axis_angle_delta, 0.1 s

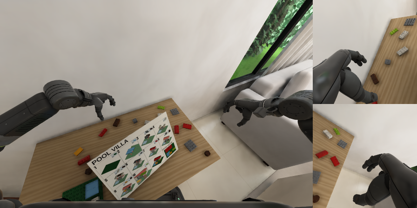R 370 -372 312, 1 0 -100, 97 26 1, 69, tips 15 5 124, 24 89 126, 6 89 125, -10 40 66, -22 39 59. L 411 251 312, 0 0 -100, -97 26 0, 80, tips 15 1 124, 24 -94 125, 7 -95 126, -10 -40 66, -22 -39 60. Base. Head 0 47. Camera 72 -1 726, 68 0 -73, 0 -100 0

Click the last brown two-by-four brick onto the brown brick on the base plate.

right position: 0.0 0.1 0.0; gripper: 6.9; thumb: 0.0 0.1 0.0; index: 0.0 0.0 0.0; middle: 0.0 0.1 0.0; ring: 0.0 0.0 0.0; little: 0.0 0.0 -0.1
left position: 0.0 0.1 0.0; rotation: -0.19 -0.98 0.10 0.1; gripper: 8.0; thumb: 0.0 -0.1 0.0; index: 0.0 0.0 0.1; middle: 0.0 0.0 0.0; ring: 0.0 0.0 0.0; little: 0.0 0.0 0.0
base: 0.3 0.4 -3.5
